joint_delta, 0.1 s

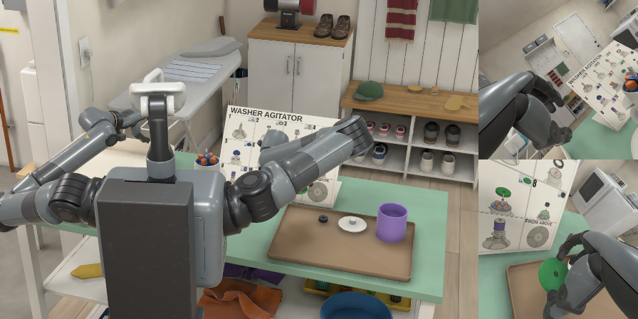R joints 101 78 -118 118 60 -75 125, 576 -330 119, 1 -1 -100, 53 -85 1, 33, tips 17 13 111, 27 80 113, 6 45 63, -13 42 57. L joints 25 59 -14 126 57 -44 16, 604 143 285, 46 -36 -81, -64 50 -58, 36, tips 17 -20 123, 26 -73 124, 6 -73 124, -15 -73 121. Torso joints 611. Base. Camera -1220 -272 1161, 88 7 -46, 8 -100 1

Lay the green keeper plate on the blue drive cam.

R546521520546507505418485t501506499i500494499m500500500r500499501 L499500499500499501500500t500500500i500500500m500500500r500501500 T501 B500500500
